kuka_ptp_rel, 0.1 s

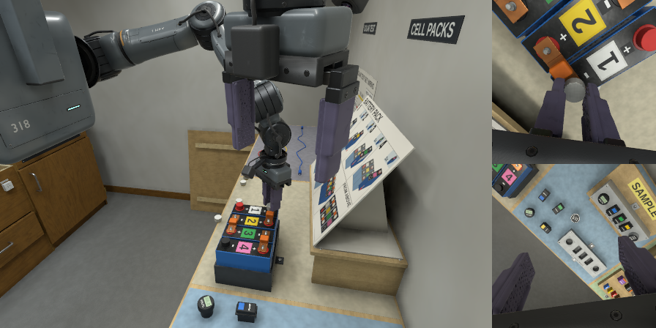R joints 133 12 -139 62 -78 56 -110, 603 -217 453, 2 6 -100, 85 -53 -2, 94. L joints 107 13 -137 82 -50 22 -156, 560 143 130, 0 0 -100, -69 72 0, 23. Torso joints 774. Base. Camera 621 -468 563, -19 87 -45, 98 20 -2

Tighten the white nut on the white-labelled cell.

L: GRIP(32.5)
